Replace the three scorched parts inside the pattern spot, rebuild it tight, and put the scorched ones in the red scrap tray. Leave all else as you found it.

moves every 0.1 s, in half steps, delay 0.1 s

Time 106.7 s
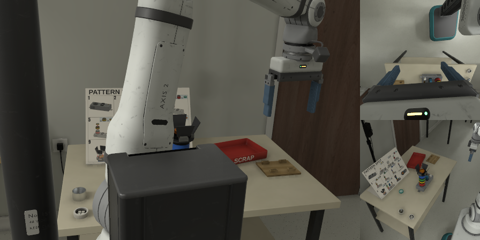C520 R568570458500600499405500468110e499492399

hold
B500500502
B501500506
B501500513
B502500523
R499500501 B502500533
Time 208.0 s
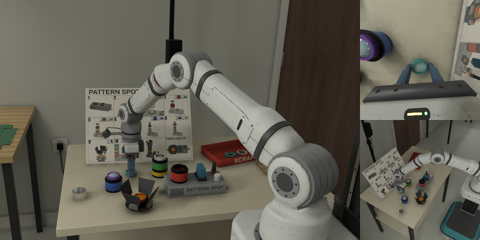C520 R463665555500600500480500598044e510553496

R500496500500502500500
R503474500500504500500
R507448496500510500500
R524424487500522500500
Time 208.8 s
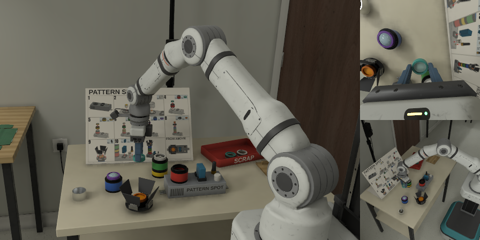C520 R474643548500600500510500599043e520531487

R585444448500548500500
R591454445500552500500
R592462444499554499500
R589478444499554499500
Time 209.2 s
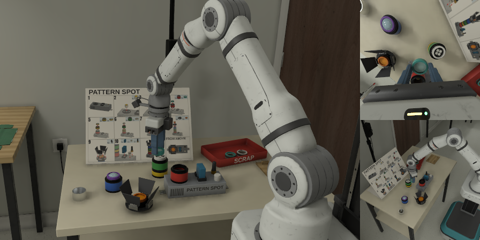C520 R492633537500600500545500589043e532515478

R582496448499554499500
R561518462499548499500
R539534476499536499500
R518540490500520500500
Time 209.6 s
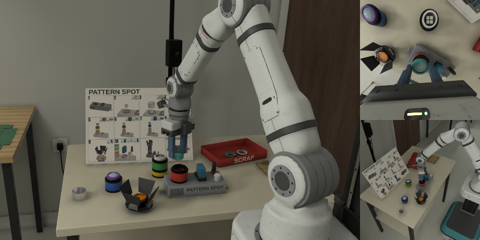C520 R506635529500600500572500570043e538509474

R506536497500508500500
R501522499
hold
R500500500
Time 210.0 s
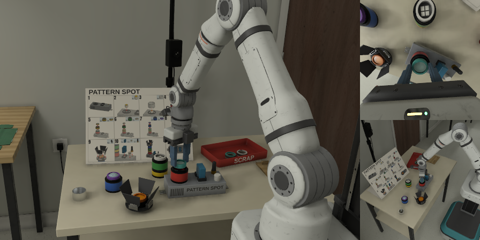C520 R506641529500600500574500567043e537511476

hold
hold
R500506500
R500514500
R500516500
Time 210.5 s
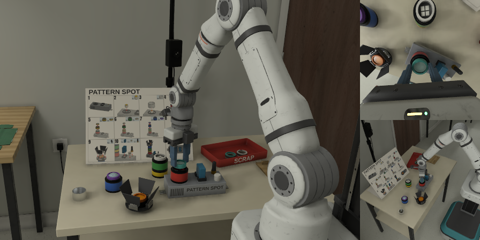C520 R506641529500600500574500567043e537512477

R500514500
hold
hold
hold
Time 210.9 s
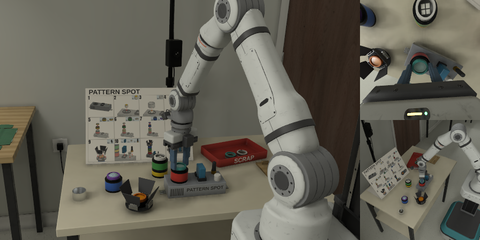C520 R506643529500600500574500567043e536513478

R500502500500500500525
hold
hold
hold
hold
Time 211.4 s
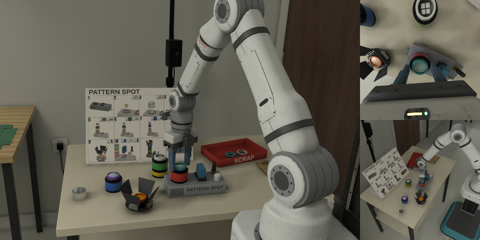C520 R506644529500600500574500567066e536513478

hold
R500512500
R500534500
R500548500
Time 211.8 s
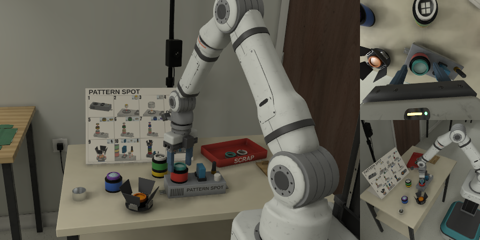C520 R506647529500600500574500567068e535514479

R499546501
R499530501
hold
R500502500
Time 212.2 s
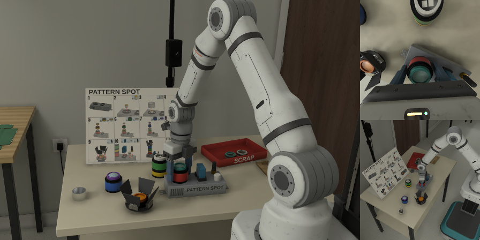C520 R506653529500600500574500567068e533518483

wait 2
R500500500500500500460
R500500500500500500460
R500500500500500500460
R500500500500500500460
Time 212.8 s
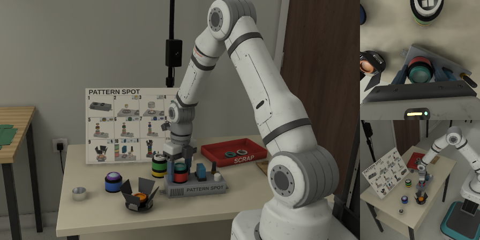C520 R506653529500600500574500567059e533518483

R500500500500500500490
R500500500500500500490
R500500500500494500490
R500500500500484500500
R500500500500474500500
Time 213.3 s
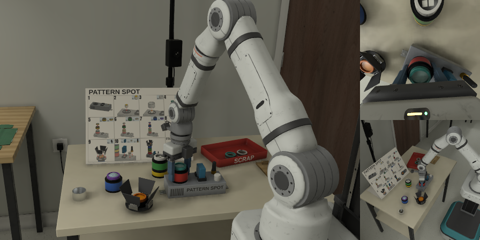C520 R506653529500600500573500569058e533518483

R500500500500468500500
R500500500500460500500
R500500500500450500500
R500500500500430500500
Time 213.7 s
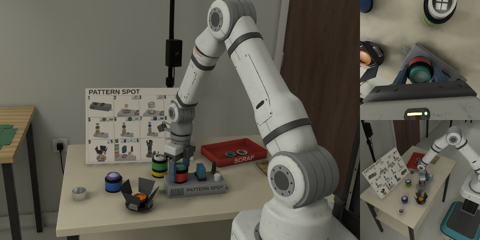C520 R506653529500600500554500584058e533518483

R500500500500406500500
R500500500500390500500
R501500501500382500500
R501500501500382500500
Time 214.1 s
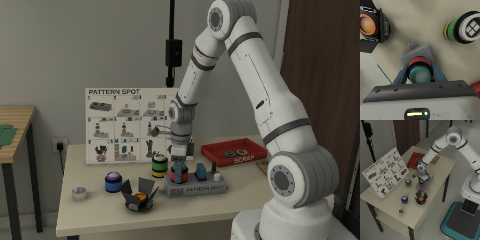C520 R506653529500600500490500599058e533518483

R501500501501382499500
R501500501503382500500
R500500503501382501500
R500500503501382501500
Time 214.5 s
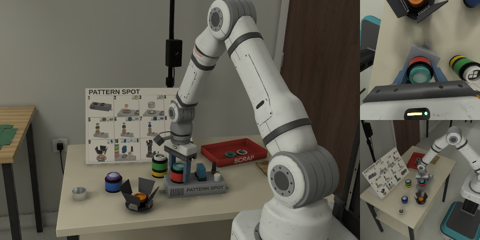C520 R506653528500600499419500559058e533518483

R500500503501380501500
R500500503501380501500
R499500504501382501500
R499500504501382501500
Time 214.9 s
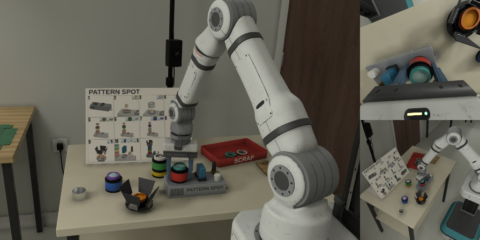C520 R507653528500600499402500479058e533518483

R497500503501382501500
R497500503501382501500
R497500503501382501500
R497500503501382501500
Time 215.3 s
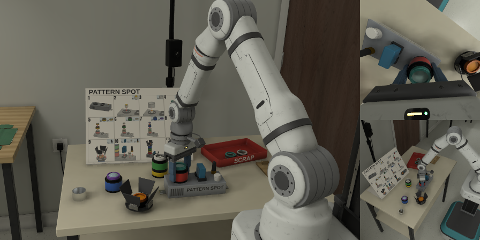C520 R507653528501600499450500413058e533518483

R497500503501382501500
R496500502501380501500
R496500502501380501500
R497500500501382501500
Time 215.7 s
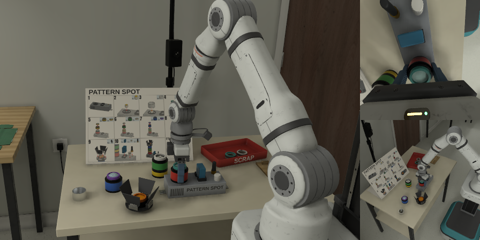C520 R507653529501600500531500405058e533518483

R497500500501382501500
R497500500500382500500
R497500500500382500500
R499500499500382500500
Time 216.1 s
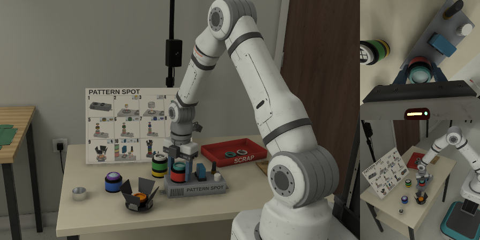C520 R507653529500600500591500459058e533518483

R499500499500382500500
R499500499500406500500
R499500499500450500500
hold
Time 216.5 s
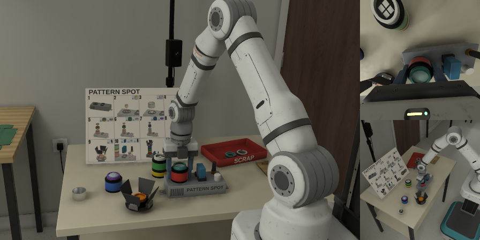C520 R506653529500600500596500530058e533518483

hold
hold
R500500500500500500510
R500500500500500500508
hold
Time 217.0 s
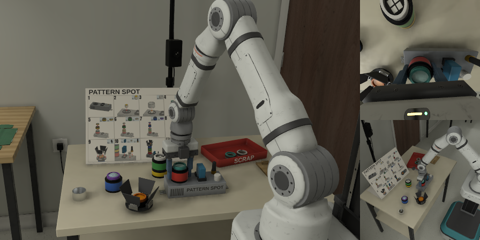C520 R506653529500600500595500532060e533518483

hold
R500500500500526500500
R500500500500570500500
R500500500500604500500
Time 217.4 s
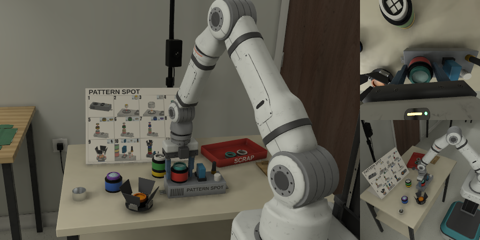C520 R506653529500600500598500520066e533518483

R500498500499618501500
R500498500499618501500
R500500500500618500500
R500500500500618500500
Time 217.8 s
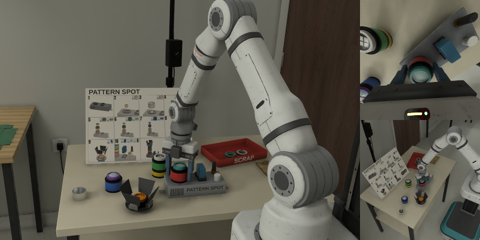C520 R506653529500600500582500442066e533518483

R500500500500618500500
R500500500500618500500
R500500500500618500500
R500500500500618500500
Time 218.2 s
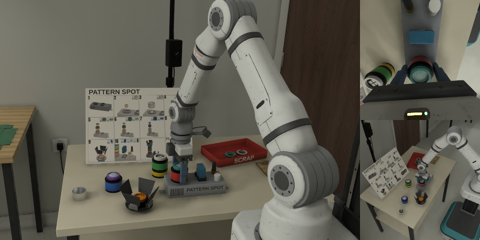C520 R506653529500600500512500401066e533518483

R500498500499620501500
R500500500499620501500
R500500500500618500500
R500500500500618500500
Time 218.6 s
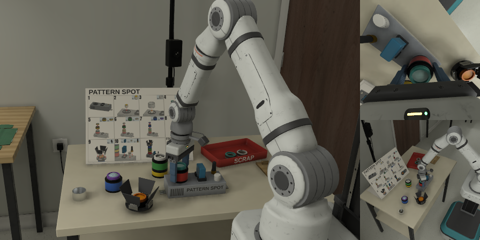C520 R506653529500600500434500425066e533518483

R499498499499618501500
R500500500499618501500
R500500500500618500500
R500500500500618500500
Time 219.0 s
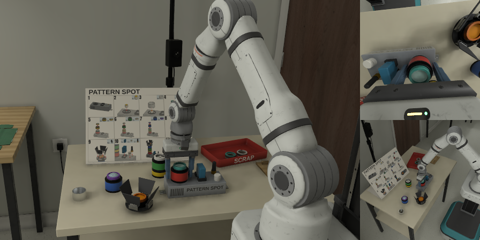C520 R506653529500600500400500499066e533518483

R500500500500618500500
R500500500499618501500
R500500500499618501500
R501500499500618500500
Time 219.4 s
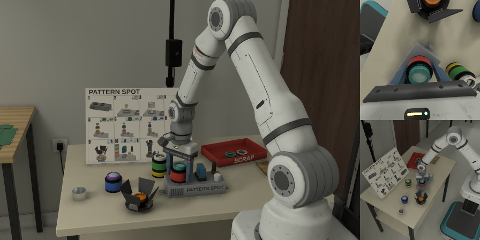C520 R506653529500600500432500573066e533518483

R501500499500618500500
R500500500500618500500
R499498501500620500500
R500498500500620500500
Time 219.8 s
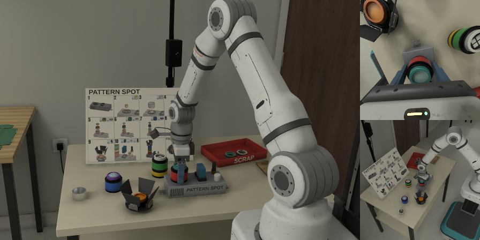C520 R506653529500600500509500600066e533518483

R500500500500618500500
R500500500500592500500
R500500500500548500500
hold
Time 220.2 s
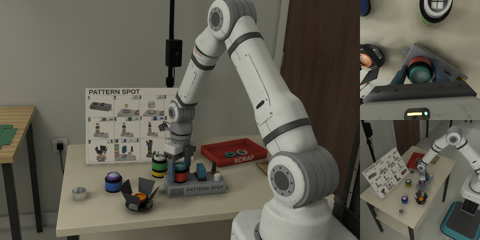C520 R506653529500600500572500569066e533518483

hold
hold
R500500500500500500460
R500500500500500500460
R500500500500500500460
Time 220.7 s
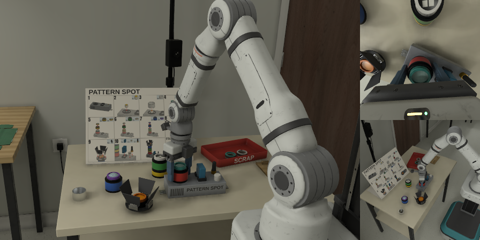C520 R506653529500600500574500567064e533518483

R500500500500500500460
R500500500500500500490
R500500500500500500490
R500500500500476500490
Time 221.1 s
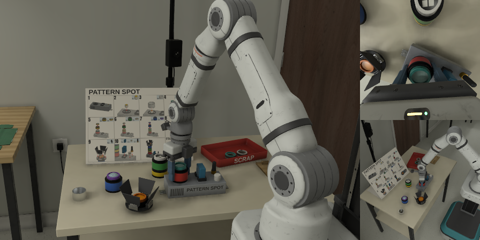C520 R506653529500600500574500567058e533518483

R500500500500430500500
R500500500500396500500
R500500500500384500500
R500500500500382500500
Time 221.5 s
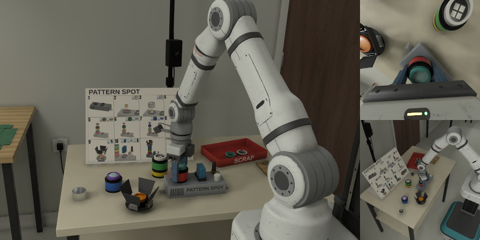C520 R506653529500600500521500598058e533518483

R500500500500382500500
R500500500500382500500
R501500501500382500500
R500500503500380500500
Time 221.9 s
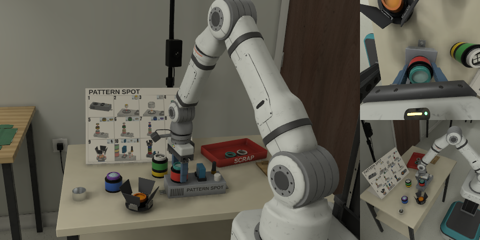C520 R506653529500600500441500581058e533518483

R500500503500380500500
R500500503500382500500
R500500503501382501500
R500500503501382501500
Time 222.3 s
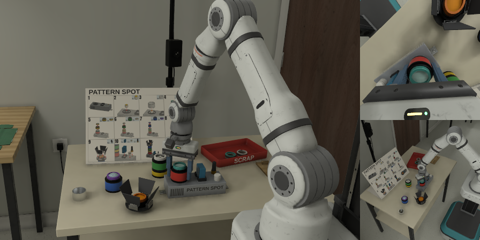C520 R506653528500600500401500511058e533518483

R500500503501382501500
R499500501501382501500
R499500501501382501500
R499500501501382501500
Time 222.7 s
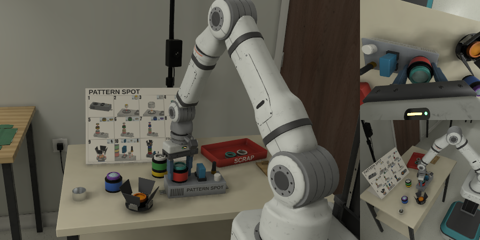C520 R507653529500600499425500433058e533518483

R499500501501380501500
R499500501501380501500
R499500501501382501500
R499500501501382501500
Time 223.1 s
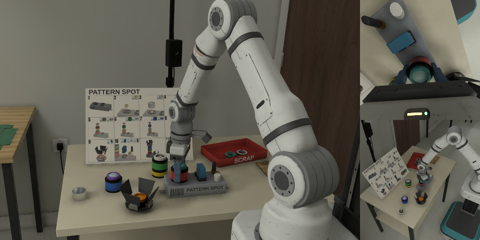C520 R507653529500600500500500400058e533518483

R499500501501382501500
R499500501501382501500
R499500501501382501500
R499500501501382501500
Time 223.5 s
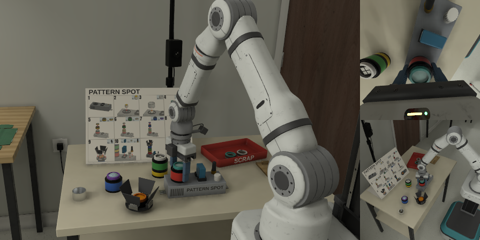C520 R507653529500600500574499433058e533518483

R499500501501382501500
R499500501501380501500
R499500501501380501500
R500500500501406501500
